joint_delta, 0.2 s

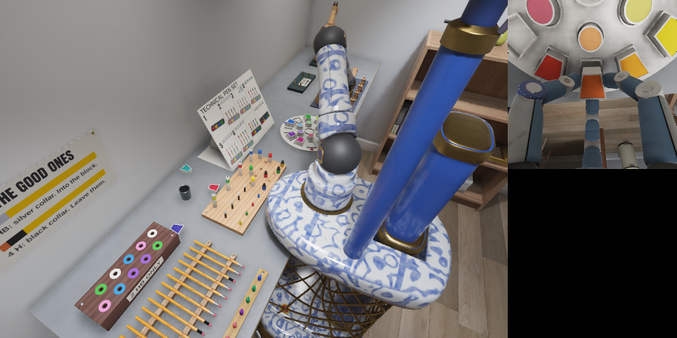R joints 57 52 -30 96 37 42 20, 160 -486 50, 1 0 -100, -59 -81 0, 27, tips 0 -22 146, 19 10 146, -18 10 146. Torso joints 580. Base. Camera 10 593 822, 33 -63 -70, -88 -47 2

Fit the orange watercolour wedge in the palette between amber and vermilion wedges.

R501506503500504495503486t500506498i492495497m507496497 B500500500
